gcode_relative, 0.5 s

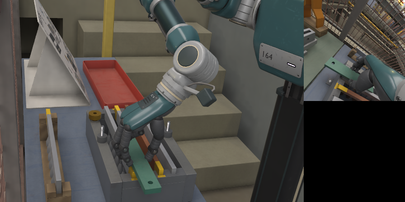R 564 50 107, 0 2 -100, 94 -33 0, 26, tips 15 27 124, 24 67 125, 6 68 125, -11 43 56, -22 42 51. Base. Camera 968 573 549, -57 -70 -43, -80 59 10

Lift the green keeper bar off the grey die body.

G91 G1 X-0.7 Y-0.6 Z-3.5 A-0.1 B-0.2 C0.2 S28.0
M100 (thumb) -3.5 -31.4 11.8
M100 (index) 2.4 18.1 4.6
M100 (middle) 0.9 16.2 6.0
